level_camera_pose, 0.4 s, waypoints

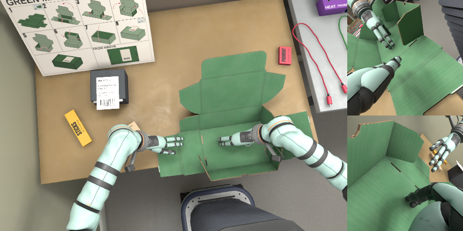R 212 977 99, -2 100 0, -100 -2 -2, 81, tips 13 -7 103, 18 90 104, 3 90 105. L -58 960 78, -4 99 -10, -97 -7 -24, 25, tips 46 -87 62, 22 -121 81, 4 -129 86. Base. Camera 1810, 0 98 20, 100 0 0
R553744275498600500400498498081t500500500i500500500m500500500 L485740270496599490403493476025t500500500i500500500m500500500 B500500500

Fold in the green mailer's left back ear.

R553746275500600499400500498081t499502500i500501500m501498502 L482744287487599497404486476025
